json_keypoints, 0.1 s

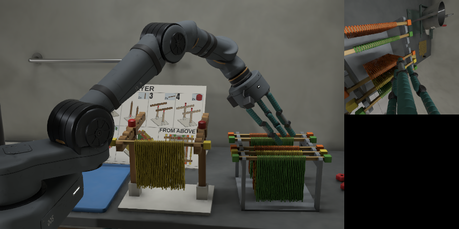R 624 511 192, 60 5 -80, 65 56 52, 34. Base. Camera 504 -713 581, -16 95 -26, 99 16 -2
{"arm": {"points": [552.5, 504.5, 288.1, 607.0, 495.7, 178.2, 641.6, 525.6, 206.1]}, "base": [0.0, 0.0, 0.000]}

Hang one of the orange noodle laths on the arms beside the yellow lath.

{"arm": {"points": [552.2, 504.7, 287.4, 606.9, 496.2, 177.6, 641.4, 526.1, 205.6]}, "base": [-0.1, 0.0, 0.000]}
